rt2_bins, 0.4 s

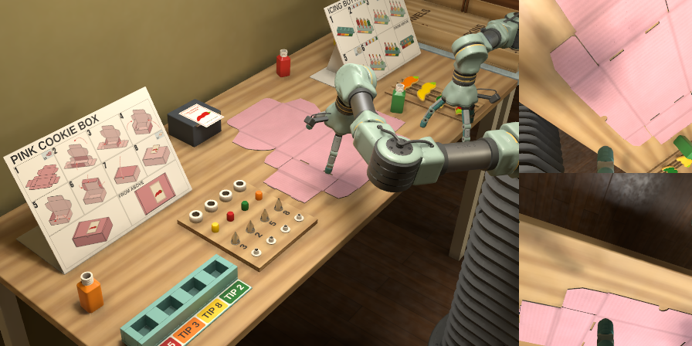R 380 8 104, 0 1 -100, 0 100 1, 142, tips 0 -82 147, 71 41 147, -71 41 147. L 491 376 153, 32 -13 -94, 94 15 30, 142, tips 0 82 147, 71 -41 147, -71 -41 147. Base. Camera -479 1481 1123, 61 -53 -59, -65 -76 1

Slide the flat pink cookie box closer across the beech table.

0 130 133 127 127 129 128 0 128 128 128 128 128 128 128 128 128 130 133 125 127 129 128 0 128 128 128 128 128 128 128 128 128 166 198 134
